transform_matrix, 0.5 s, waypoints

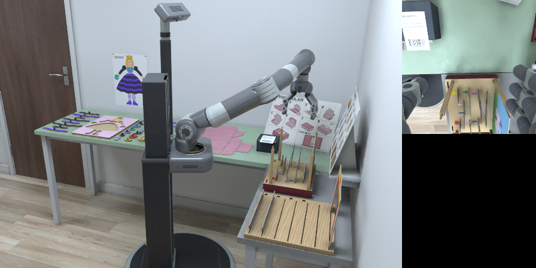R 627 227 280, 0 0 -100, 91 -41 0, 128, tips 0 -77 176, 30 75 178, 0 74 178, -30 74 178. Base. Camera 91 -1662 858, 1 94 -35, 100 -1 0
matrix: 0.412 0.911 0.002 0.627 0.911 -0.412 0.003 0.227 0.003 0.001 -1.000 0.280; gripper: 0.128; thumb: 0.000 -0.077 0.176; index: 0.030 0.075 0.178; middle: 0.000 0.074 0.178; ring: -0.030 0.074 0.178
base: 0.000 0.000 0.000

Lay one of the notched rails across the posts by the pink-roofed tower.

matrix: 0.411 0.911 0.002 0.627 0.911 -0.411 0.001 0.228 0.002 0.001 -1.000 0.280; index: 0.030 0.075 0.179; middle: 0.000 0.075 0.178
base: 0.095 0.004 0.082
